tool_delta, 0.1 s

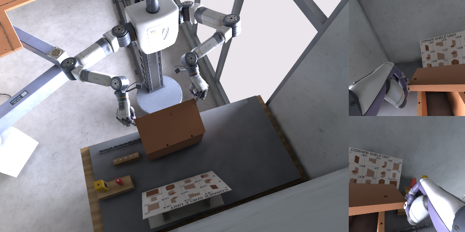R -208 1129 490, 34 88 -32, -16 -28 -95, 0, tips 21 44 81, 17 48 124, 6 43 74, -10 40 66, -22 39 60. L 120 1122 625, -9 89 -45, -69 27 67, 0, tips 21 -44 80, 18 -44 123, 6 -44 74, -10 -40 66, -22 -38 59. Base. Camera 1412, 0 90 43, 100 0 0

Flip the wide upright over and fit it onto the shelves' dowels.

R498476512502502498500t500500500i506473484m500500501r500500500l500500501 L500526510499502502500t500500500i504516492m500500500r500500501l500500500 B500500500
